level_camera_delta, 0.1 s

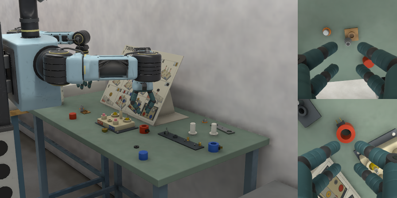R -28 486 1589, 0 100 -1, -99 0 -12, 18, tips 19 -17 131, 19 18 131, -19 18 132, -19 -18 131. L -309 447 1858, 0 100 0, 51 0 -86, 26, tips 19 21 131, 19 -21 131, -19 -21 131, -19 21 131. Base. Camera 1354, 0 27 96, 100 1 0

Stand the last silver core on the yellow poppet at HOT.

R556504474500507500499t500501500i500500500m500500500r500500500 L500500500500500500501t500500500i500500500m500500500r500500500 B500500500
